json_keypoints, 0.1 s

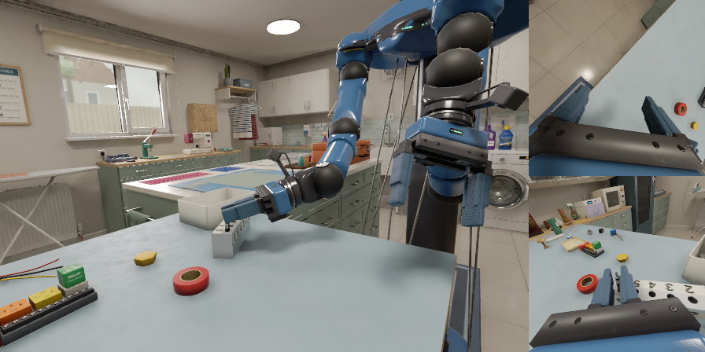R 691 202 92, 96 -12 -25, -13 -99 0, 16. L 443 459 142, 42 27 -87, 87 -39 30, 94. Camera 775 722 256, -30 -94 -17, -95 31 -4
{"right": {"points": [575.8, 216.4, 121.7, 693.5, 219.5, 92.2, 689.0, 184.0, 92.2]}, "left": {"points": [392.6, 427.3, 246.6, 492.3, 437.2, 159.4, 393.1, 481.7, 125.4]}}

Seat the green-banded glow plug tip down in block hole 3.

{"right": {"points": [575.6, 214.0, 151.0, 692.9, 214.5, 120.3, 687.5, 179.2, 119.9]}, "left": {"points": [392.3, 426.9, 247.0, 492.1, 436.8, 159.8, 392.8, 481.3, 125.8]}}
